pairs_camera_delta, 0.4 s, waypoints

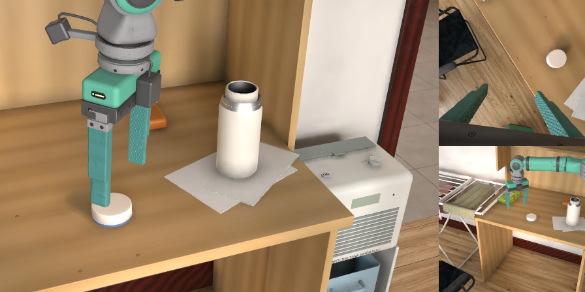R -136 39 839, -12 84 52, 32 -47 83, 100. Camera 683, 4 -86 -51

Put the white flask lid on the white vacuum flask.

position x=-34 y=+11 z=+145 rotation rx=+0.9 ry=-2.4 rz=+1.0
